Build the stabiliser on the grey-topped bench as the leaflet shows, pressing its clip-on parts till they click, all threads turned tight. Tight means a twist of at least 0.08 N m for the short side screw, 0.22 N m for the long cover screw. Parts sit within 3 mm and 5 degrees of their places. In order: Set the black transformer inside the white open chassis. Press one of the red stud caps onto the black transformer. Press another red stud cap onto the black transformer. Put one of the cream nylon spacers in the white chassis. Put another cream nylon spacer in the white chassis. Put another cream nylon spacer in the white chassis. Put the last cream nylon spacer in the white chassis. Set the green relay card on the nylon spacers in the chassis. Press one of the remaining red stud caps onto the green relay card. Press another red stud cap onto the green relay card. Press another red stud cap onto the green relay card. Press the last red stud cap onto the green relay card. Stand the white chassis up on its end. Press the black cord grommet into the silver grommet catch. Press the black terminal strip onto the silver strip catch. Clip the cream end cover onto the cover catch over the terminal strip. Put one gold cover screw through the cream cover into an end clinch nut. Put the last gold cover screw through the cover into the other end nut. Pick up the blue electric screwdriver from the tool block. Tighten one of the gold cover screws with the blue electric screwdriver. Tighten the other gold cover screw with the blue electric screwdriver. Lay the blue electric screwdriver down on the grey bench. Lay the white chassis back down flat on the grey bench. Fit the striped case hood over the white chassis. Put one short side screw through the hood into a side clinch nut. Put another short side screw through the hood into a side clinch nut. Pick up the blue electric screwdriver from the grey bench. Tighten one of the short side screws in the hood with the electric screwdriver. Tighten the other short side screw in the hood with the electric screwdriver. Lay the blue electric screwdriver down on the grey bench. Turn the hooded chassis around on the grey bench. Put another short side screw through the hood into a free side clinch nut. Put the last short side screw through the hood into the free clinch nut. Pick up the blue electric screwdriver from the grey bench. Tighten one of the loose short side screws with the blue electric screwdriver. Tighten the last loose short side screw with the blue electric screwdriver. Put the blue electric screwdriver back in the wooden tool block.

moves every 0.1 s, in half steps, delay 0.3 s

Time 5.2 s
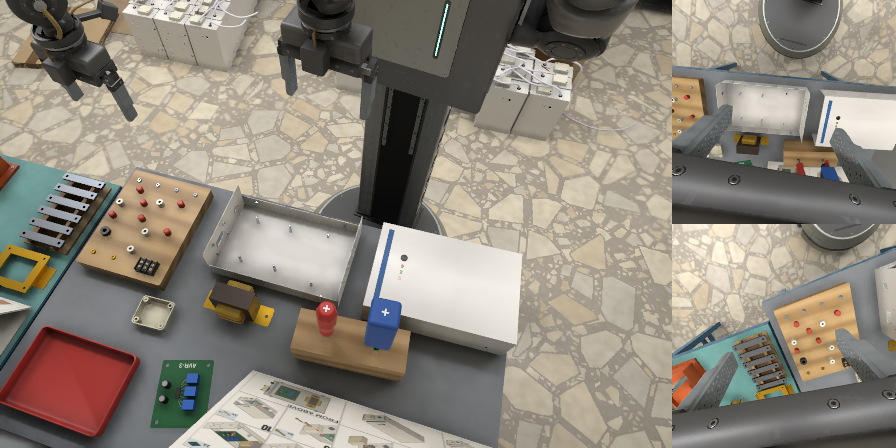C560 R397642394500600500591500458110e397541449 L497619372500600500591500458110e556521357

hold
R500496500 L500496500
R500486500e500486500 L500486500e500486500
R500470500e499470498 L502470499e500470500
R502456499e500458500 L503458501e500458500
R503448501e504452502 L503448501e504454502
R501448502e504452502 L500448500e504454502
R500452500e501454502 L500452500e501456502
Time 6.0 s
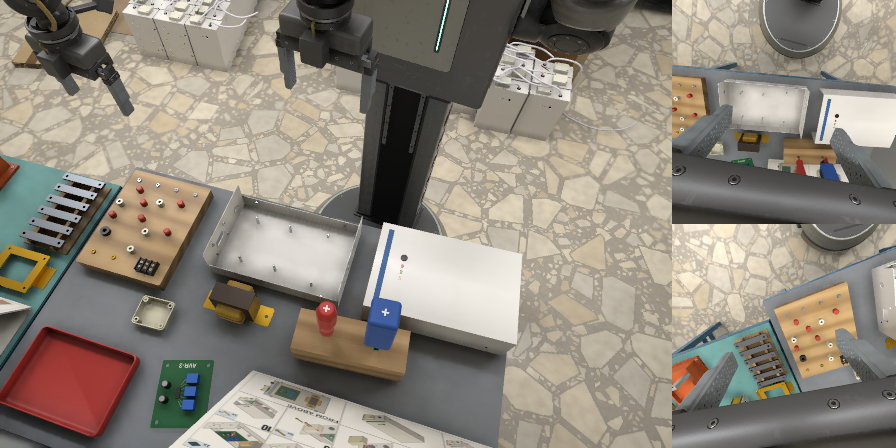C560 R397638394500600500591500458110e397538449 L497615372500600500591500458110e556518357

R500456500e500458500 L500456500e500458500
R500458500e500458500 L500458500e500458500
R500460500e499460498 L500460500e498458501
R500458500e499458498 L500460500e498458501
R500458500e500458500 L500458500e500458500
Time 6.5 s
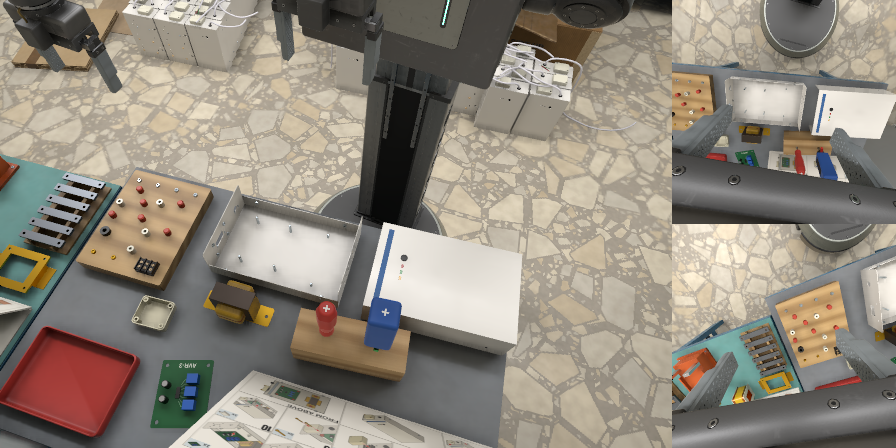C560 R397625394500600500591500458110e398526450 L497602372500600500591500458110e557506357

R500460500e500458500 L500460500e499460498
R502460499e500458500 L500458500e499458498
R502464499e496460498 L500464500e496460498
R500472500e495468496 L502474499e495466496
Le495482496
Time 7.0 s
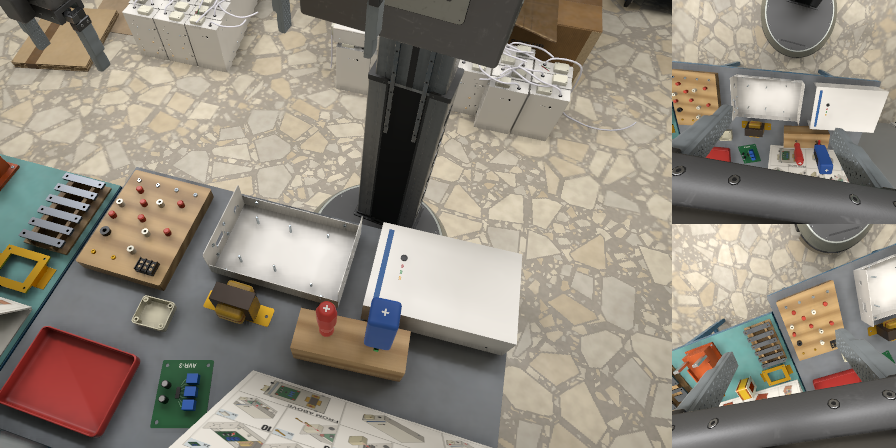C560 R397614394500600500591500458110e398515449 L497591372500600500591500458110e556495357

R500498500 L500498500
hold
hold
hold
hold
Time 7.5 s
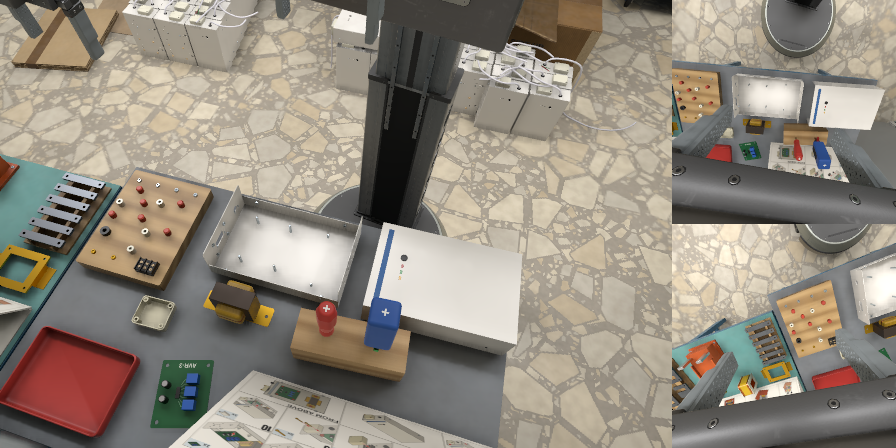C560 R397610394500600500591500458110e397509449 L497587372500600500591500458110e555489357

B500500505
B500500514
B500500524
L503498498 B500500533
R504498495 B500500542
B500500552
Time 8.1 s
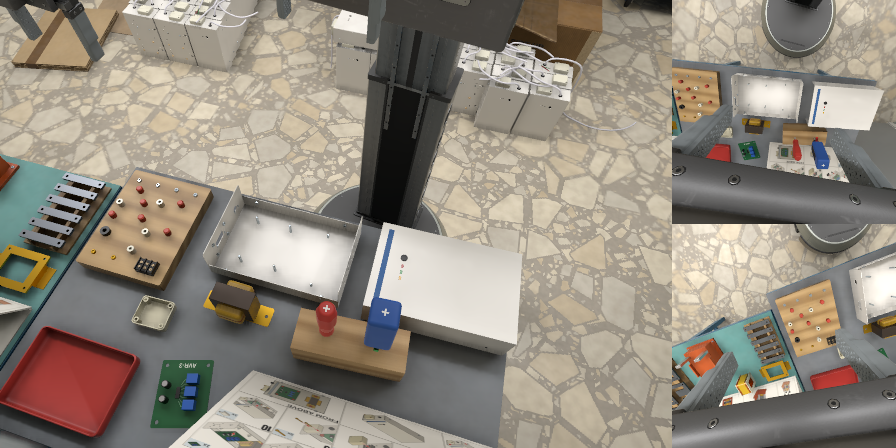C560 R397610392500600500592500460110e397509446 L498587372500600500592500460110e557489357

L503500498 B500500559
B501500565
R502500499 B501500571
B500500575
L503500501 B500500579
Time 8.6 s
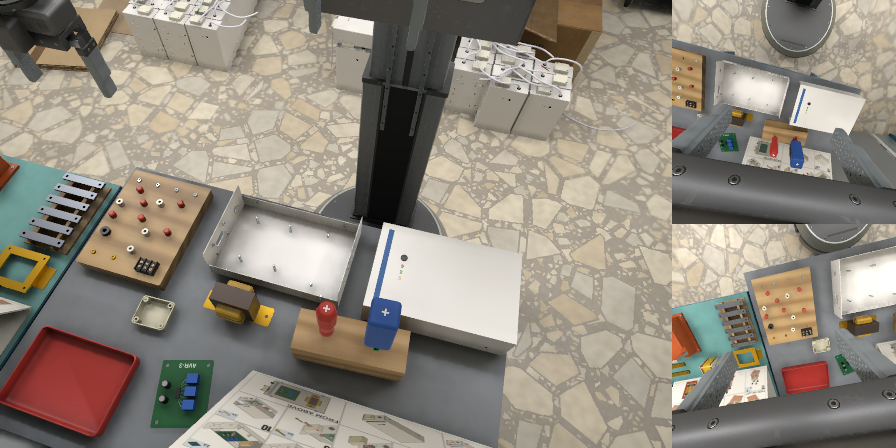C560 R407610368500600500597500475110e398509423 L510586366500600500597500476110e570488361

B500500580
B500500582
B500500582
B501500580
B501500577
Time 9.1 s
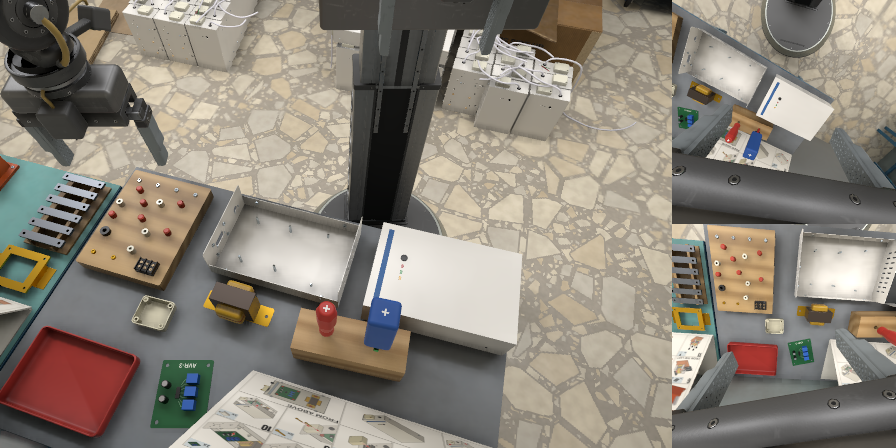C560 R433610334500600500600500503110e408509384 L532587361500600500600500504110e591489373

B500500574
B500500570
B500500564
B500500556
B500500549
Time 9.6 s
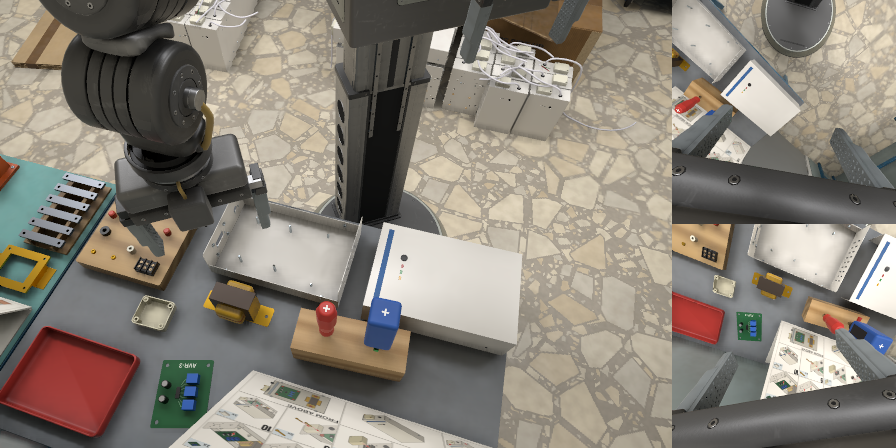C560 R468610308500600500595500532110e430509349 L555587362500600500595500532110e608489392

L497500499 B500500541
R496500501 B500500530
B500500521
B501500511
R497500502 L496498501 B497500502
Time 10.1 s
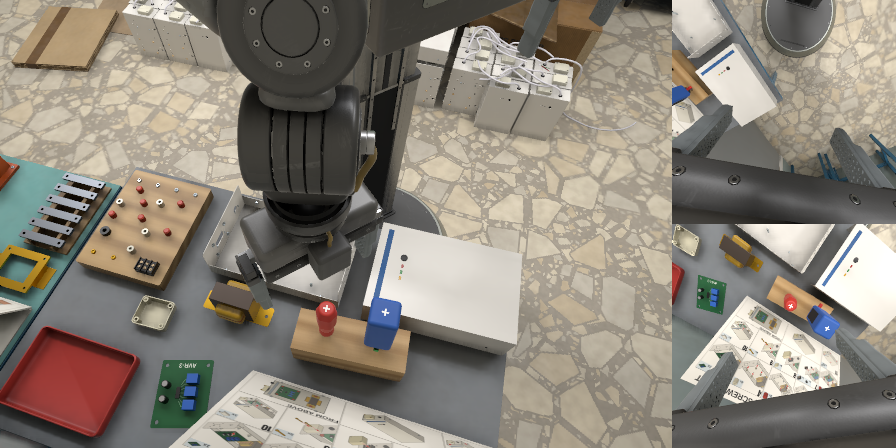C560 R496610297500600500586500551110e451509329 L570587367500600500586500551110e616489407

R498500501 B487500494
B473500488
B460501482
L491496516 B449501478
B441501476
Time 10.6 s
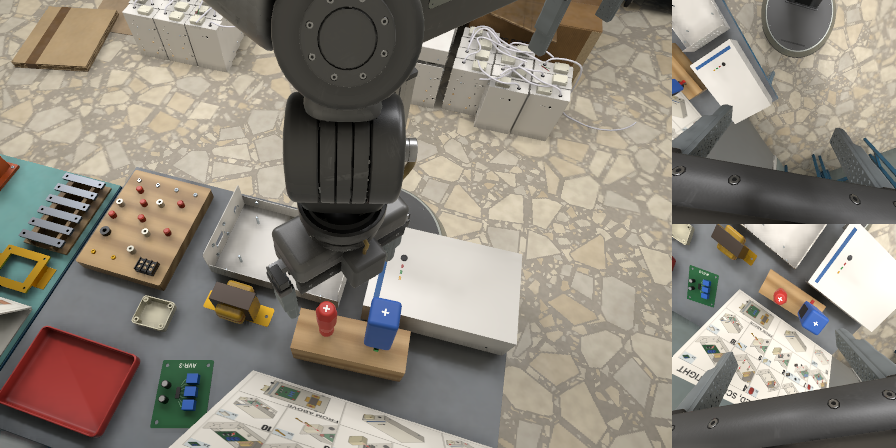C560 R500610297500600500584500554110e453509328 L572587369500600500584500554110e616489411

R496496508 B438501476
B438501474
B442501476
B450501479
B460501483
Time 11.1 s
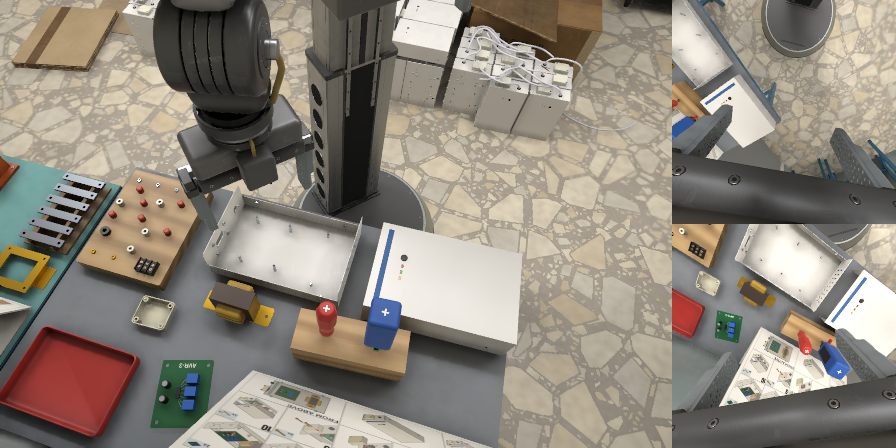C560 R474609325500600500588500547110e431509358 L551586392500600500588500547110e600489428

R505500497 B473501489
B487500495
B499500495
B507500484
B512500468
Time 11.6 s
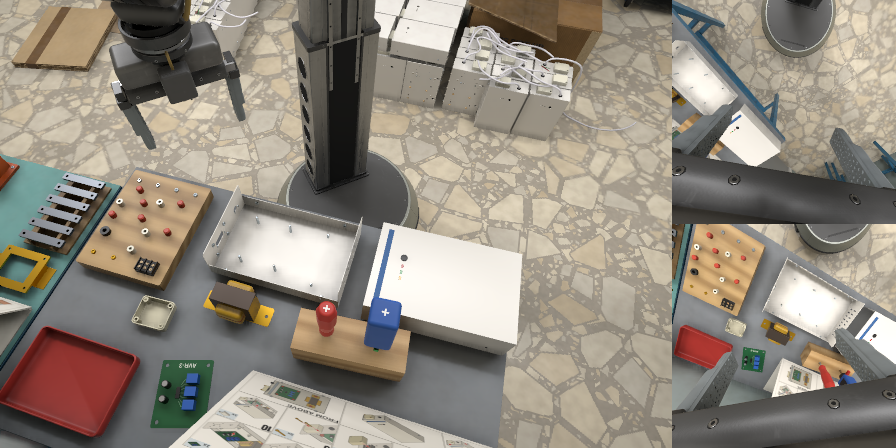C560 R453609351501600499592500540110e412509387 L535586412500600499591500541110e586489445

R496502498 B517500454
B520499443
R491500504 L492498503 B523499433
B525499428
B527498426
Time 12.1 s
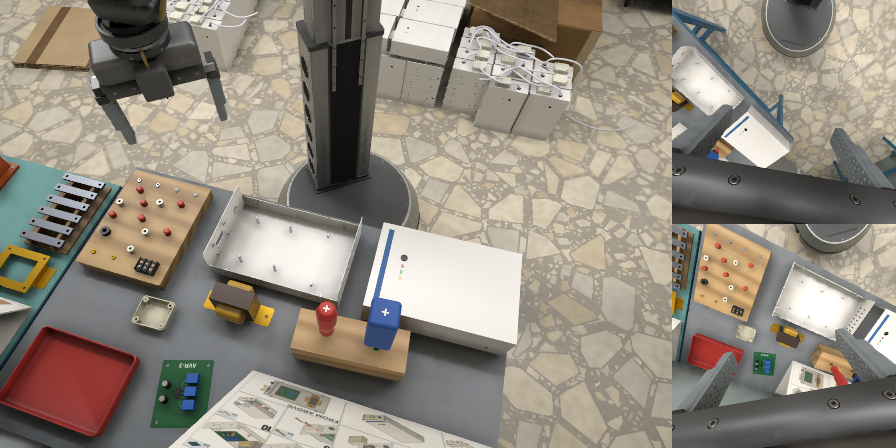C560 R445609352500600500594500533110e406509392 L532587406500600500594500533110e584489435

R503500498 B527498424
B526498428
B523499436
B520499443
B516499453
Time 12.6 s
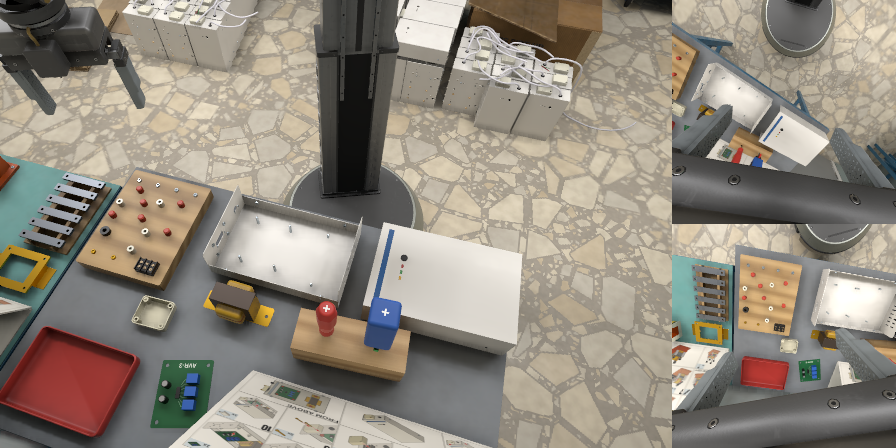C560 R414610362500600500600500507110e388509411 L513587391500600500600500507110e572489405

R506498501 B512499466
B507500482
hold
R504498499 L506500501
hold
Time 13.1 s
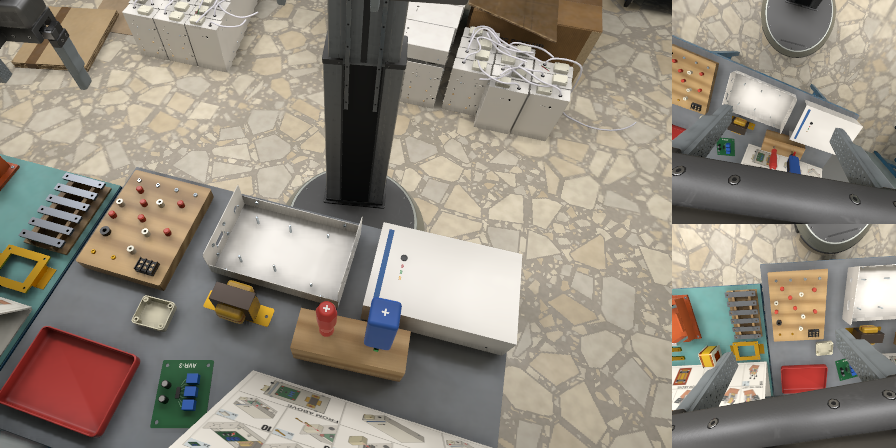C560 R395610374500600500599500487110e379509427 L497587383500600500599500487110e558489386

hold
hold
hold
R499518513493504483500 L514514488500480500460
R502536528484510465500 L527528479500462500460
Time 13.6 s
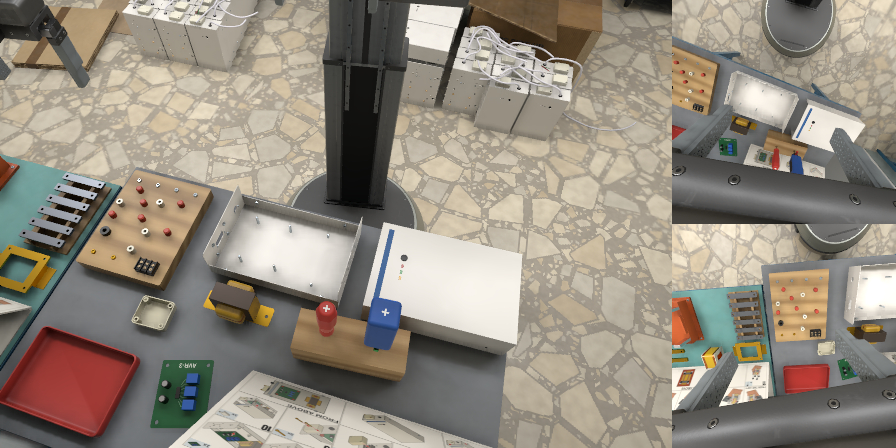C560 R395609374500600500599500486110e379509427 L497587383500600500599500487110e557489385

R501546538481514457500 L530532477500454500460
R501546538483514461500 L524530479500456500460
R504544534484514462500e448618598 L524530479500458500460
R514556534491516462500e462614583 L536536471500452500460
R527574537504520456500e475598556 L547544463500440500466
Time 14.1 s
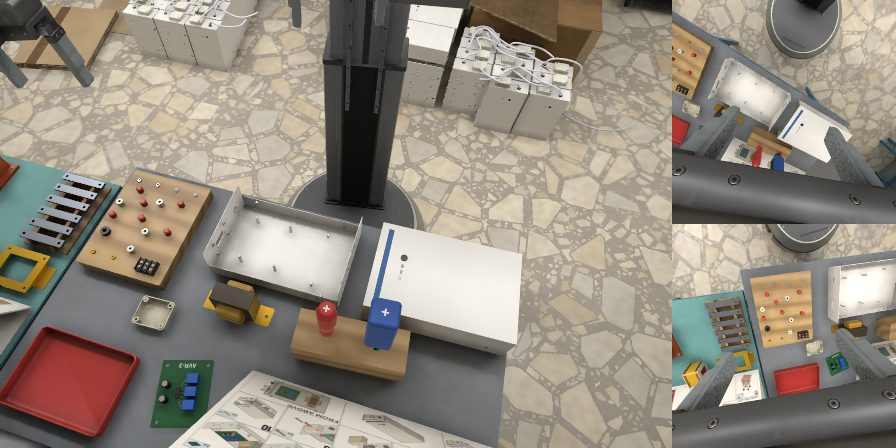C560 R395616379520598491596479481110e366523442 L501591379500600500600500508089e560491380

R536586543520524462500e483580521 L552550460500432500500
R537588547540524478500e482598488 L548550460500432500500
R536586550551522490500 L544548461499434498500
R531584549549522498500e495668479 L545550460499430498500e525530466
R522576543539518505500e505622479 L546550461500428500500e530532465
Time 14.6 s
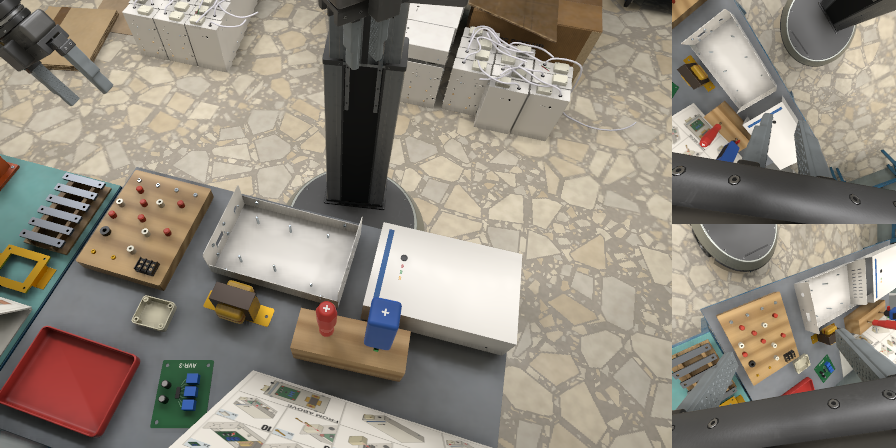C560 R399633389551585483578447466110e356550459 L511602372500600500583500555026e565497371

R515562529524510508500e505566479 L549552462500426500500e533536463
R512548507509504506486e505542479 L552552460498426501500
R521530474500498507500e509552463 L554554459498426501500
R532516447498492511500e513560433 L551552458500428500500
R542514426496490515500e518554406 L549552458499428498500e546558461
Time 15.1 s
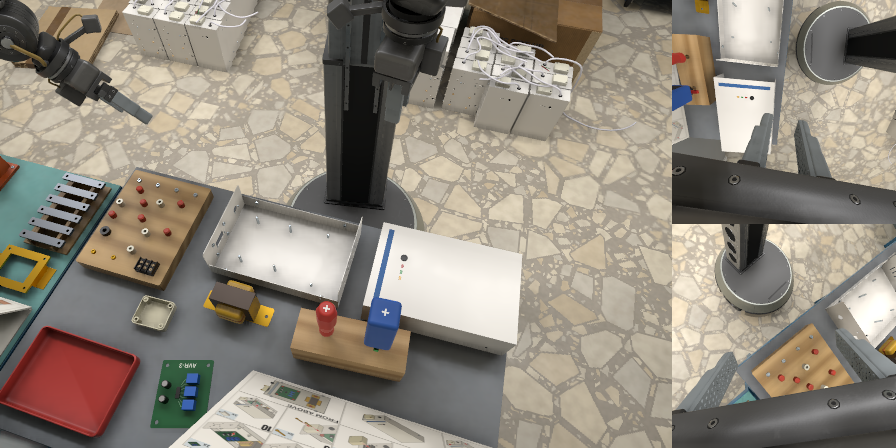C560 R406653400552585506568463437110e355581454 L523615362500600501533499594026e573506361

R547514415494488516500e521530389 L547552456499428498500e551566461
R552514409494488516500e526512378 L550552459500428500500e557572464
R554512405495488518500e534502371 L552552460500428500500e559572470
R555512407495488518500e542496373 L552552460500428500500
R554514408495488518500e548490378 L548554460500430500500e551566482
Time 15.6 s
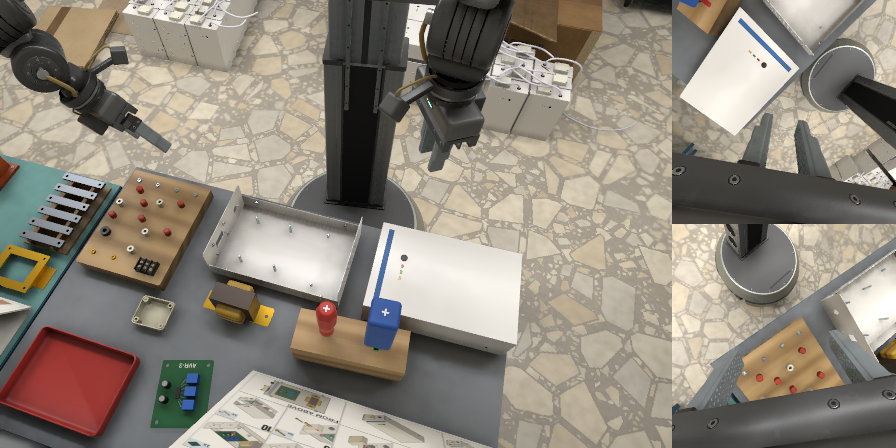C560 R415660386543590507575469442096e359593435 L536629351500600500468500595026e585520351

R552516409494488516500e556482383 L541556468499440498500e546572483
R552514409492488517500e562472388 L530558477499452498500
R554514408492488517500e570462390 L519554485498470501500
R554514408494490516500e580456393 L509544492498488501500
R554514408494488516500e591450395 L502526499
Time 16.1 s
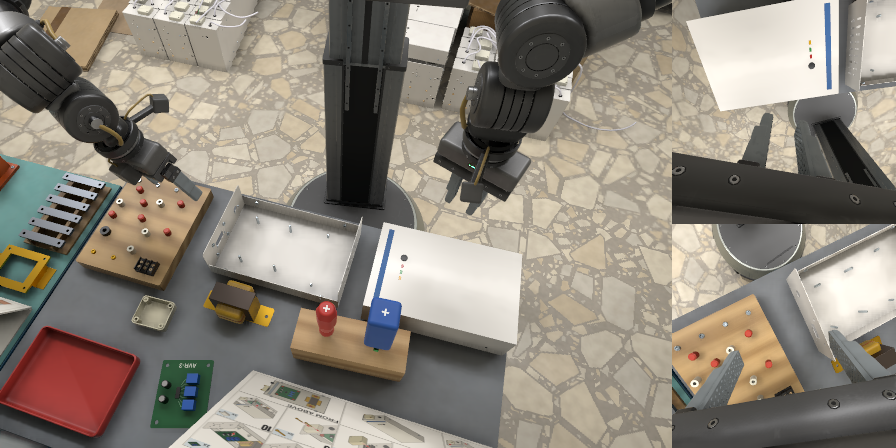C560 R429663362528596507585479452096e372592402 L549643341500600501418500557026e599539346

R554514408493488519500e599452407 L498508501
R552514409493488519500e607470418 L498500501500500500500
R552514412494490516500e608490432
R546522425495490513500e599502447
R534532443497492509500
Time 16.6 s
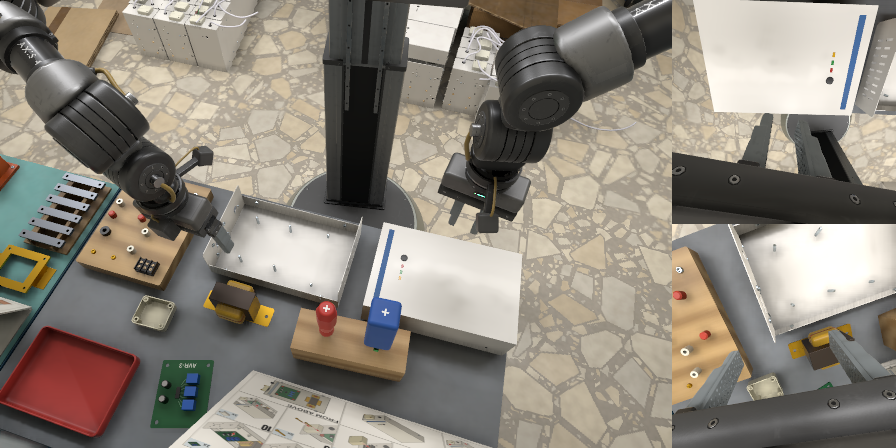C560 R444667337511599504592491462096e395580375 L552653339500600500411500545026e601547344

R519540468497496507500
R508542487
R502528499
hold
hold
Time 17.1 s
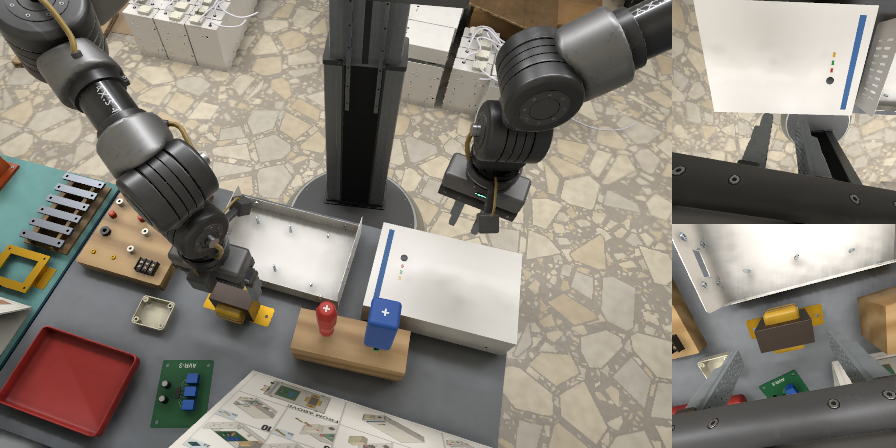C560 R454674320500600501595500470096e419581362 L552653339500600500411500545026e601547344

hold
R501500502
hold
R498516501
R497542502
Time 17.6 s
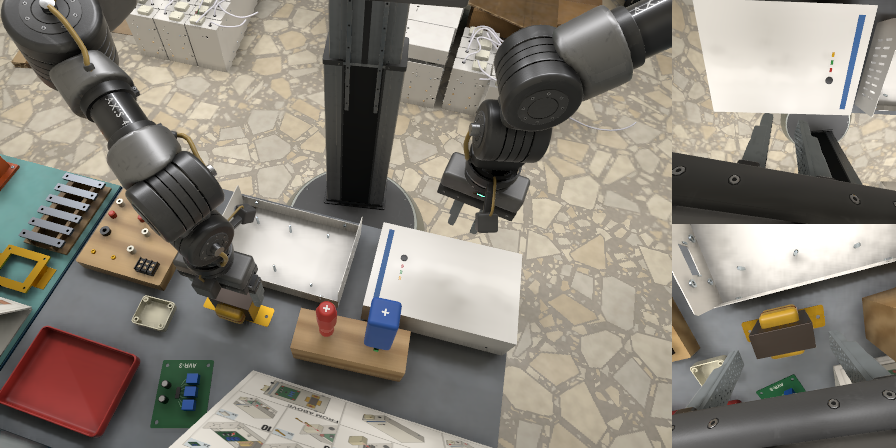C560 R454677319500600500595500470096e420584362 L552653339500600500411500545026e601547344

R499558503500498500500
R500556500
R500538500
R498518501
hold
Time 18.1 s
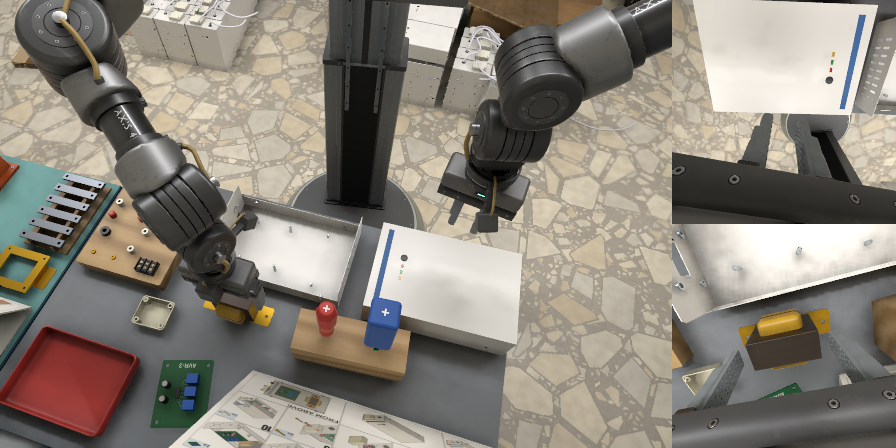C560 R454685320500600500595500470096e421588363 L552653339500600500411500545026e601547344

R501498502499500498460
R501498502499500498460
R500502500500500500460
R500502500500500500460
R500500500500500500460
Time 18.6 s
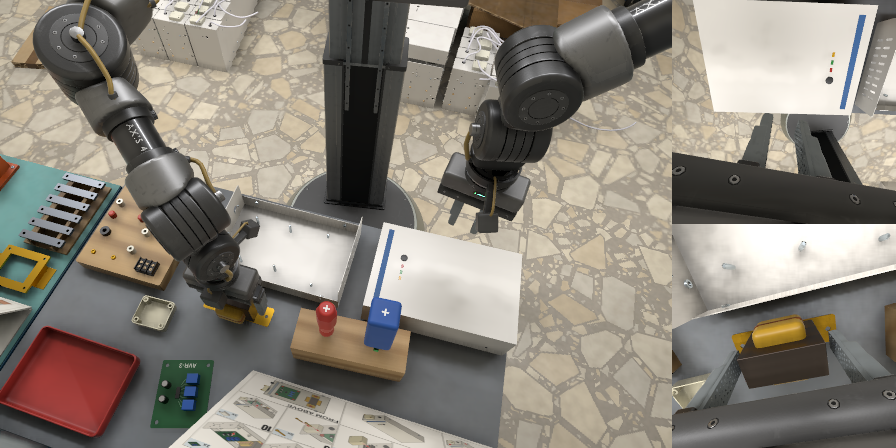C560 R454690320500600500596500470096e423592363 L552653339500600500411500545026e601547344

R500500500500500500490
R500500500500500500490
R500500500500500500490
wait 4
R500472500
R501444502500498500500
R511420502498488501500e483444492 L501498502
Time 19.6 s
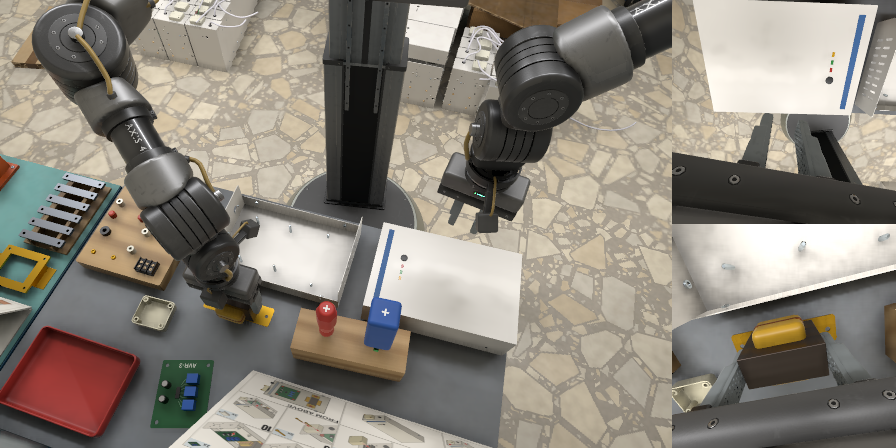C560 R454690320500600500596500470076e423592363 L552653339500600500411500545026e601547344

R523410513500476500500e487442492
R535434523500462500500e497458492
R542468527499452498500e504478495
R545492530500448500500e514488493
R544492526500448500500e517490493
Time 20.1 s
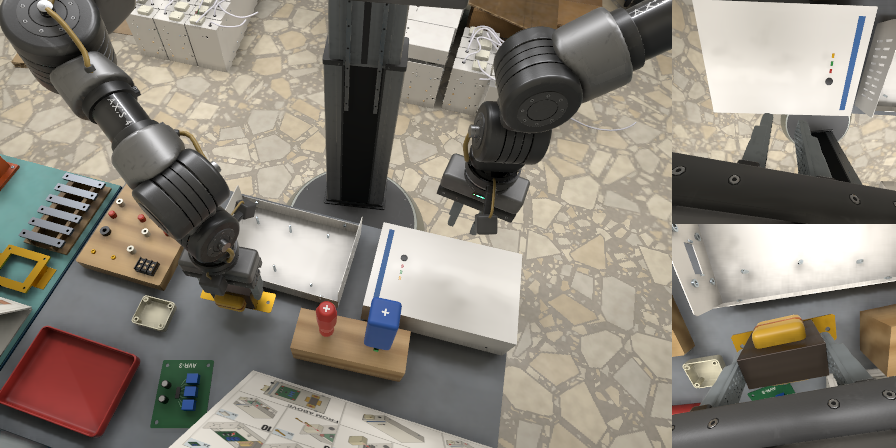C560 R457676321500600500598500482076e420584362 L551653338500600500411500545026e601547344

R544492526500448500500e520486491
R546490529499448498500e520488491
R546490532499448498500e520488491
R545488530500448500500e523488492
R543490529500448500500e529492490
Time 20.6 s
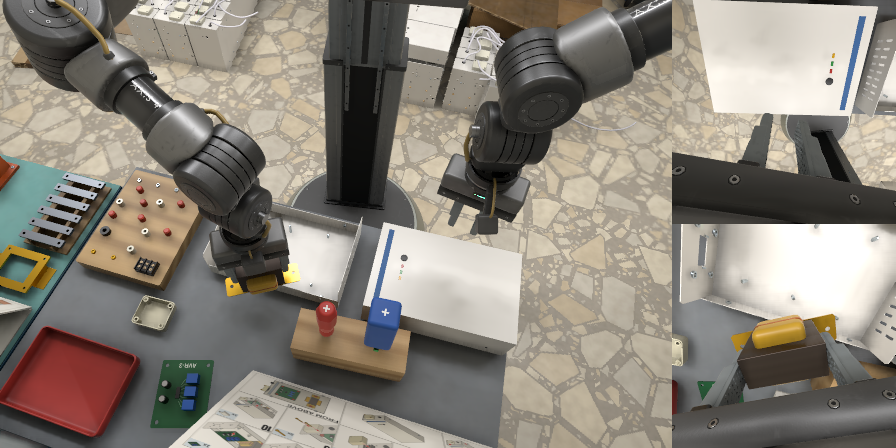C560 R468675329500600500596500529076e423580361 L551653338500600501411500545026e601547344

R545492527500448500500e530488491
R543492529500448500500e530488491
R545492530500448500500e529488493
R545490530499448498500e529488493
R542494530499450498500e533490492
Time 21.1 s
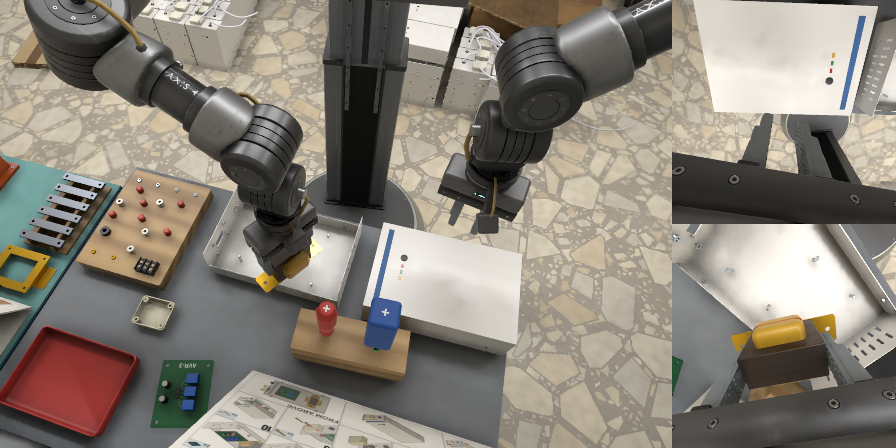C560 R480675336500600500571500570076e430578359 L552653338500600500411500545026e601546344

R537510526500456500500e537504494
R532526522500464500500e532516498
R518538512500478500500e526524499
R505538504e511526502
R499520503e506518501
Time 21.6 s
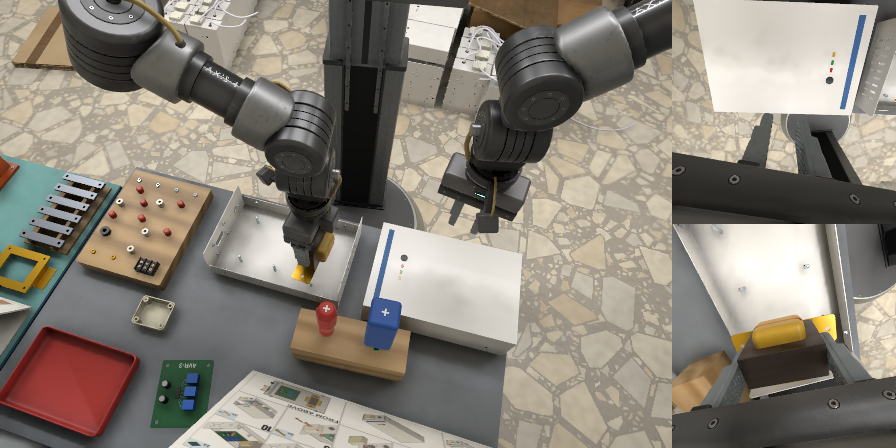C560 R490677343500600500534499594076e438578357 L552653339500600500411500545026e601547344

R499500503e500502500
Re497496499
hold
R501492502
R502494499
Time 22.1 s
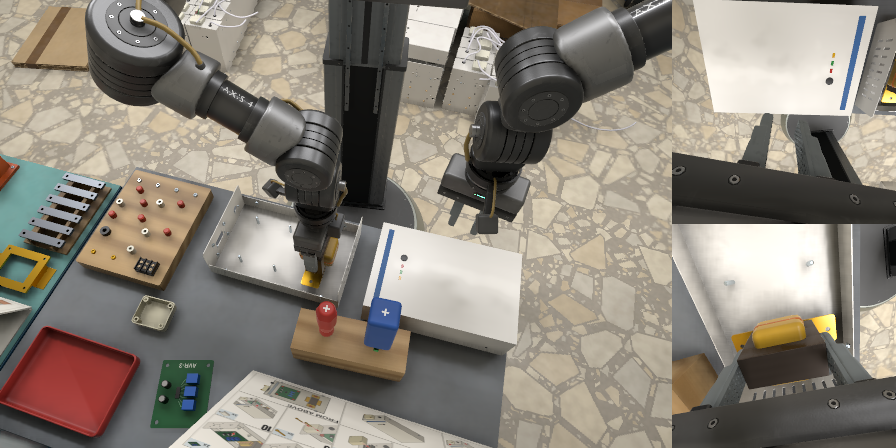C560 R492685344500600500528500596076e442583358 L552653338500600500411500545026e601547344

R502502499
R503508498
R502512499
R500512500e512510499
R501512502500500500500e512510499
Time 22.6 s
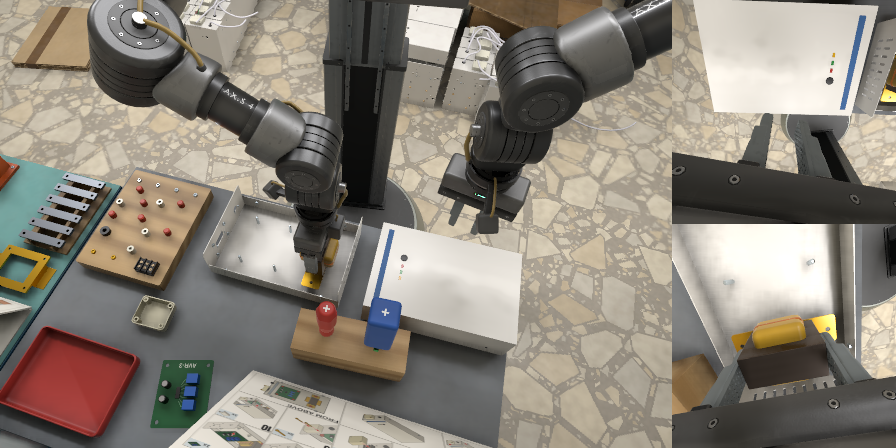C560 R492686344500600501528499596076e442584358 L552653339500600500411500545026e601547344

R502508499e507506500
Re504500499
hold
hold
hold
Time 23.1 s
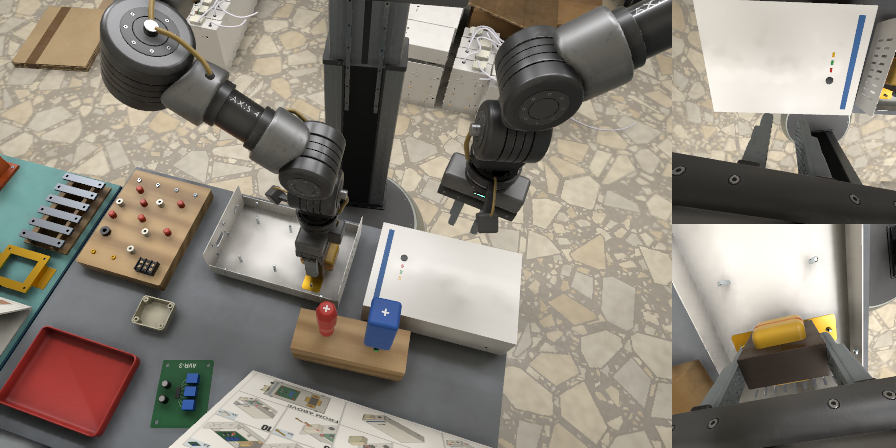C560 R492690344500600500528500596076e444587358 L552653339500600500411500545026e601547344

R502504499500498500514
R502500499
hold
R500500500500500500500
hold
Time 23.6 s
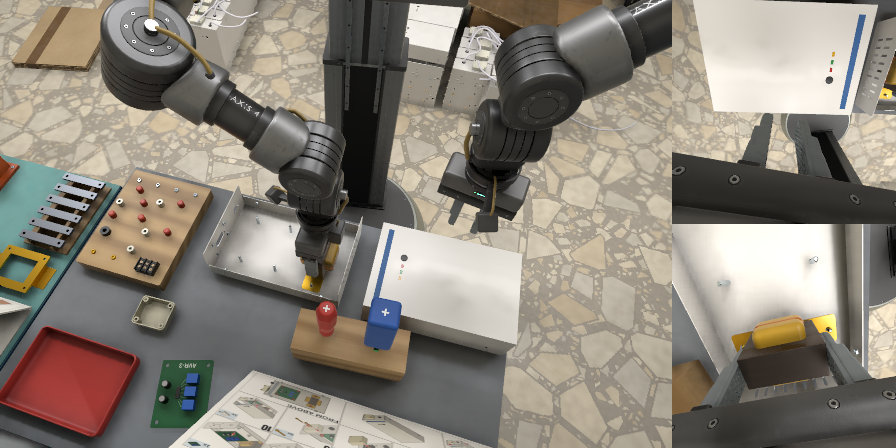C560 R492690344500600500529500596079e444587358 L552653339500600500411500545026e601547344

hold
hold
hold
hold
R500474500
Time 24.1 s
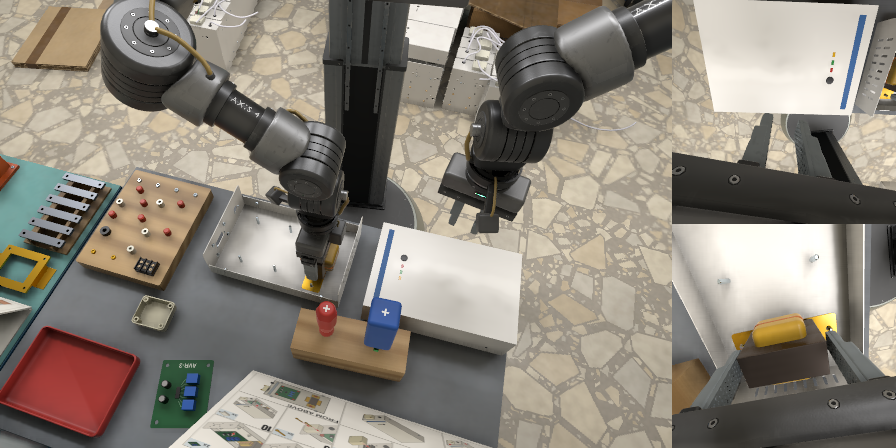C560 R492690344500600500528500596090e444587358 L552653339500600500411500545026e601547344

R500444500500500500460e488456493
R496424501500498500460e481442493
R485422503500492500460e475438495
R448446509500470500460
R411476514502446499470
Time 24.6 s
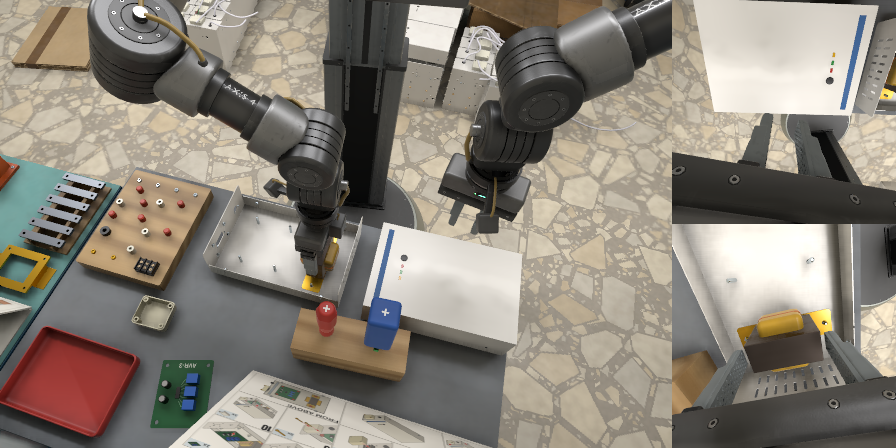C560 R492682344500600500528500596080e443583358 L552653339500600500411500545026e601547344

R388496520502434499500
R384500521500434500500
R385500522500434500500e406472529
R388498520500432500500e413470535 Le500498500
R390498519500432500500e407486544 Le500498500
